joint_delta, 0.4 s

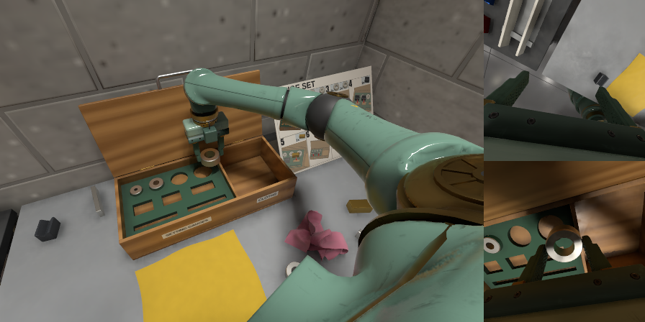R joints 68 43 -64 78 107 -113 86, 539 -315 146, 0 0 -100, -33 -94 0, 57. L joints 78 66 -62 123 139 -131 104, 378 300 280, -1 0 -100, 0 -100 0, 110. Torso joints 389. Base. Head -42 45. Camera 110 -54 608, 52 -47 -71, -67 -74 0

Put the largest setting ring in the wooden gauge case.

R499442497430465524475490 L499501501501500501499500 B500500500
